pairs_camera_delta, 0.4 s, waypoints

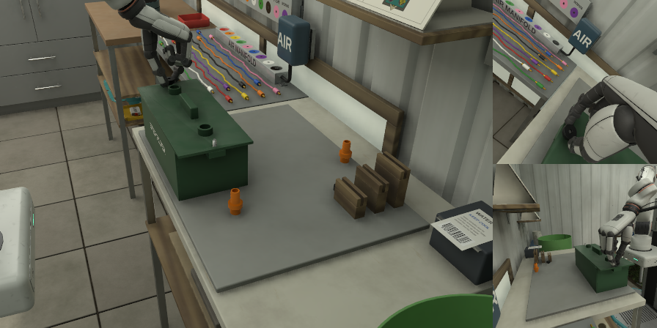R -195 -221 1223, 0 86 52, 88 -24 41, 4, tips 10 49 176, 33 86 178, 9 63 99, -14 59 88, -31 58 79. Base. Camera 612, 0 -85 -52

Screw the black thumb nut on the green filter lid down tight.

position x=+0 y=+0 z=+0 grip=-4 thumb thumb_x=+15 thumb_y=+7 thumb_z=-3 index index_x=-9 index_y=-8 index_z=-3 middle middle_x=+0 middle_y=+0 middle_z=+0 ring ring_x=+0 ring_y=+0 ring_z=+0 little little_x=+0 little_y=+0 little_z=+0 | base forward=+0 left=+0 turn_left=+0.0
